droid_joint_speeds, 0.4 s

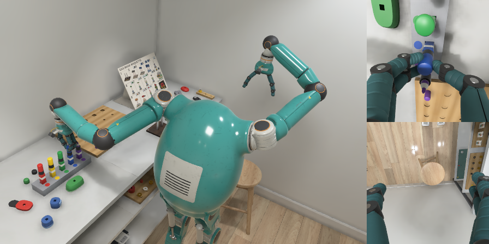R joints 116 51 -51 99 119 -116 -6, 362 -90 1233, 0 0 -100, 0 100 0, 126, tips 0 -75 146, 12 74 147, -12 74 147. L joints -64 19 81 92 -102 104 11, -280 597 916, 2 -9 -100, -2 100 -9, 11, tips 0 13 144, 12 -14 146, -12 -15 146. Torso joints 474. Base. Camera -1047 -433 1896, 74 39 -55, 52 -85 9

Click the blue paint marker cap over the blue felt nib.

[-0.01, 0.01, 0.00, 0.00, 0.00, 0.00, -0.01, 0.00, 0.000, 0.000, 0.000, 0.000, 0.000, 0.000, 0.000, 0.000, 0.000, -0.04, 0.01, 0.03, 0.03, 0.05, 0.03, 0.02, 1.00, 0.000, 0.000, 0.000, 0.000, 0.000, 0.000, 0.000, 0.000, 0.000, 0.000, 0.000, 0.000, 0.000]
